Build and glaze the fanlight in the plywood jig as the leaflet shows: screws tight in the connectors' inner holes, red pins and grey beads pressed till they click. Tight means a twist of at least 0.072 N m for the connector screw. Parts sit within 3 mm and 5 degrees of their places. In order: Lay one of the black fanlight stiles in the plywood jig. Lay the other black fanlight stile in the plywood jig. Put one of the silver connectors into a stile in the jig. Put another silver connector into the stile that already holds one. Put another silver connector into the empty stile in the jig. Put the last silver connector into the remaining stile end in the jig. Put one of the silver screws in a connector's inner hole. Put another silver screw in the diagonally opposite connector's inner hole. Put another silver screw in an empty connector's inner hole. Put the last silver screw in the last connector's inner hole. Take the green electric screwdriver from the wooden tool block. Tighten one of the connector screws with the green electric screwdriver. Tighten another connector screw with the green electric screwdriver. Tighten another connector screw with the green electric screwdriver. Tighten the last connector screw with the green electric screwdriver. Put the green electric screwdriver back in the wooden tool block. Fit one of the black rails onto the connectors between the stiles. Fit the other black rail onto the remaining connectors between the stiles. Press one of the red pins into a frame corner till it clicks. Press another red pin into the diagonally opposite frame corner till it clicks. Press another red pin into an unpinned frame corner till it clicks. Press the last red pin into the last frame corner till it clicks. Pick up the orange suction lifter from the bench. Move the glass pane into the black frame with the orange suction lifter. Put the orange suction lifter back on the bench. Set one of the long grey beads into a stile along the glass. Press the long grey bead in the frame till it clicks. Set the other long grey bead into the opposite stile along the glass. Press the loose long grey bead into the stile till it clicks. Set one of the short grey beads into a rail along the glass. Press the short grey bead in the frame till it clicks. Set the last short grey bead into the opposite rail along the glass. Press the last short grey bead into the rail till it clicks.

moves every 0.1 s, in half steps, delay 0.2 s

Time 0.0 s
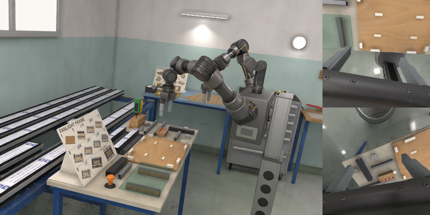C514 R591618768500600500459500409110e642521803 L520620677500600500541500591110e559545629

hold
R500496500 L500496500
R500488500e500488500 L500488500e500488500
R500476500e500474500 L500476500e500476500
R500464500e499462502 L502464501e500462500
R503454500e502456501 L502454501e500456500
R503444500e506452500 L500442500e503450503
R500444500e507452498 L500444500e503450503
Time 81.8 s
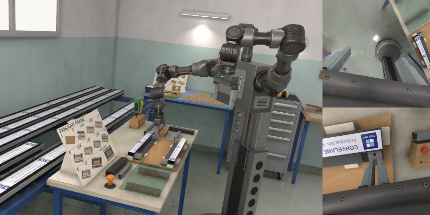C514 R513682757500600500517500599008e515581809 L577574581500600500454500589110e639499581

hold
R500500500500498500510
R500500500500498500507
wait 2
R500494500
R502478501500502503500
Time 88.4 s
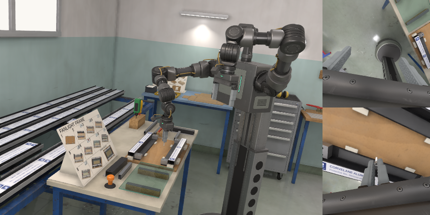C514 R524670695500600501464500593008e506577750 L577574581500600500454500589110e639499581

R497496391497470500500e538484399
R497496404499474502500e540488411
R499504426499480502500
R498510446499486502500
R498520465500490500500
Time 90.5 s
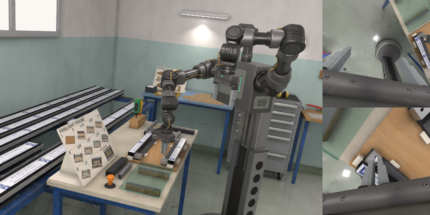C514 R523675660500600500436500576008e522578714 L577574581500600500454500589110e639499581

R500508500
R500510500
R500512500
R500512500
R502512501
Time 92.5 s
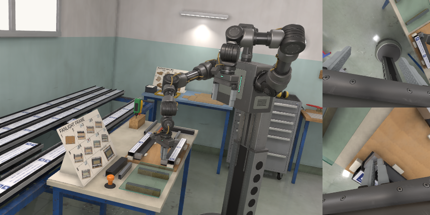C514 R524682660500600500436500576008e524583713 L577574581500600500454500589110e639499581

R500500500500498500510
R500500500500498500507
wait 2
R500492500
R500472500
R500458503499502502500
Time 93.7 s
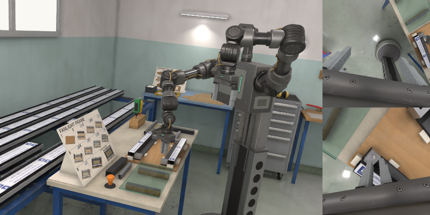C514 R524675663499600500436500577015e520578717 L577574580500600500454500589110e639499581

R503504615501524498500
R504504620500524500500
R505506622500524500500
R505506622501524498500
R505506622501524498500e483500611
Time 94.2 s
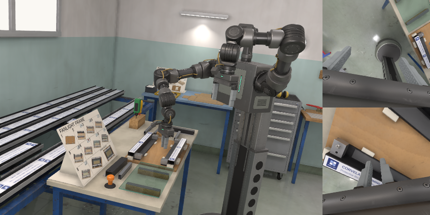C514 R524675688499600499451501587019e509580741 L577574581500600500454500589110e639499581

R505506622501524498500e489498613
R505504622500524500500e496496614
R505504622500524500500
R504504623501524498500
R505506622501524498500
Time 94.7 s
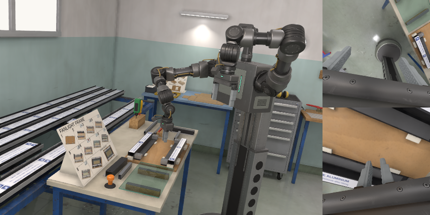C514 R525677718499600499471501596019e505580769 L577574581500600500454500589110e639499581

R505506619500524500500
R505504622500526500500
R505504622500524500500
R505504622501524498500
R505504622500524500500e564474616
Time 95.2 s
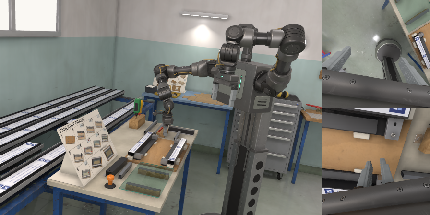C514 R526678749499600499492501600019e511579801 L577574581500600500454500589110e639499581

R505504622500524500500
R503504618500524500500
R504504610500522500500
R503504593500518500500
R503506571500514500500
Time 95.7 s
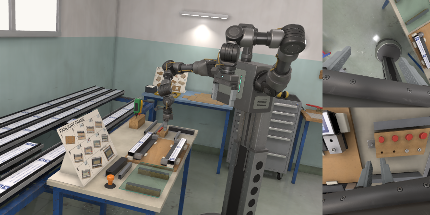C514 R527679780500600499513501599019e528573831 L577574581500600500454500589110e639499581

R503506547500510500500
R501502524
R499500507
hold
hold
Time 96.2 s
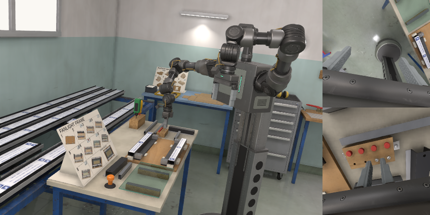C514 R528680796500600499524501597019e539569842 L577574581500600500454500589110e639499581

R501514498
R504526498501502498500
R503530500
R500522500
R500514500
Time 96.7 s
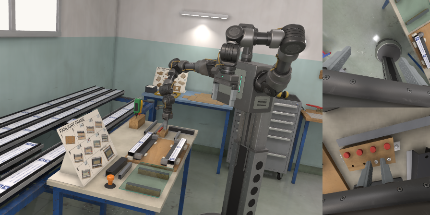C514 R528684796500600500525500597019e538571841 L577574581500600500454500589110e639499581

hold
R501502498
R501502498500500500481
hold
hold
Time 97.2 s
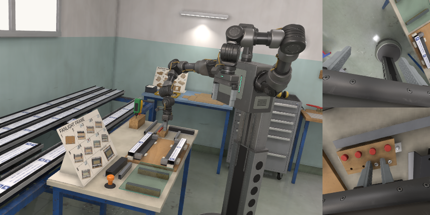C514 R528686796500600500525500597019e537572840 L577574581500600500454500589110e639499581

hold
hold
hold
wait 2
R500474500
R500448497
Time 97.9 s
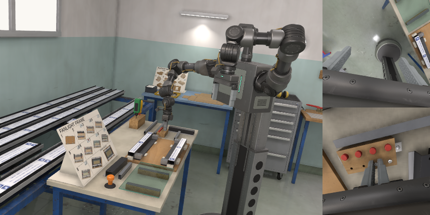C514 R528686796500600500525500597008e537572840 L577574581500600500454500589110e639499581

R503434490500494500500
R510438472500488500500
R522456443500474500500
R532478412500460500500e440514447
R539490392500450500500e416528414
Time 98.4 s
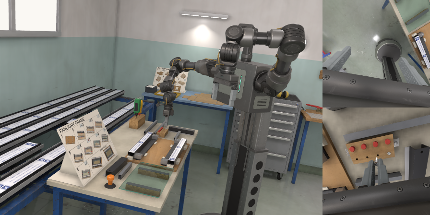C514 R529674794500600500521500598008e540568842 L577574581500600500454500589110e639499581

R539492384500446500500e407534390
R542492384501446498500e405536374
R543492393501448498500e415534361
R536494413500458500500e438526378
R525498435500470500500
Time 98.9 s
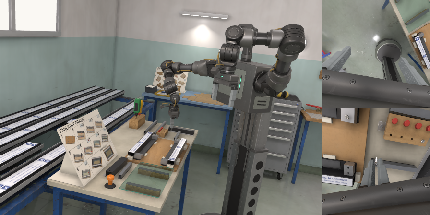C514 R538671768500600500480500598008e520574821 L577574581500600500454500589110e639499581

R521500444500476500500
R518506450500476500500e473512417
R514520465500482500500e480506434
R507530480500490500500e493512465
R502522491e501512490
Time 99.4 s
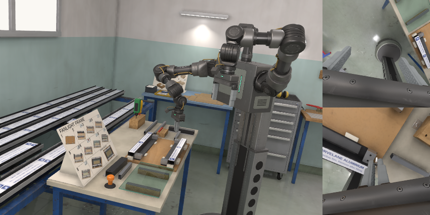C514 R545670751500600500453500588008e509580794 L577574581500600500454500589110e639499581

R501510498e502508501
Re500502503
R502500501
hold
hold
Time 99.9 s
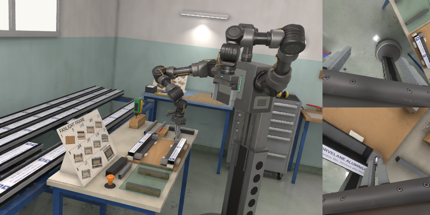C514 R546675748500600500449500586008e508582790 L577574581500600500454500589110e639499581

R500502497
R501504498
R500508500
R500512500
R500512500
